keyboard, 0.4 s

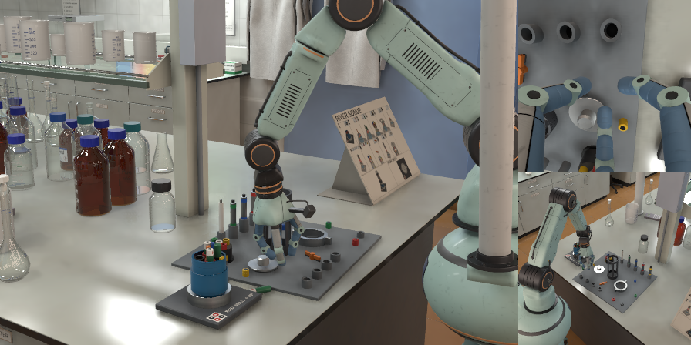R 53 576 1373, 18 98 10, -86 21 -47, 33, tips 0 -25 147, 21 12 147, -21 12 146. Base. Camera 1446, 0 27 96, 100 -1 0

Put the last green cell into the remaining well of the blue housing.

> a12 f2 s15 k5 e9 j6 z2
